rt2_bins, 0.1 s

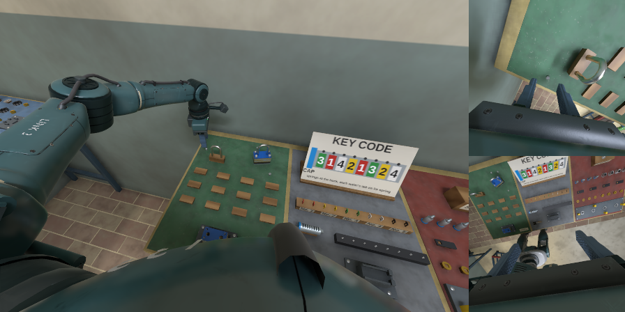R 336 -245 1371, 0 0 -100, 0 -100 0, 110. L 597 263 905, 1 -1 -100, -97 -25 -1, 41. Base. Head 14 48. Camera 106 19 1406, 65 16 -74, 24 -97 0

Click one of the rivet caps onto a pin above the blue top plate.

0 128 128 128 128 128 128 0 128 128 125 128 128 129 160 128 128 128 128 128
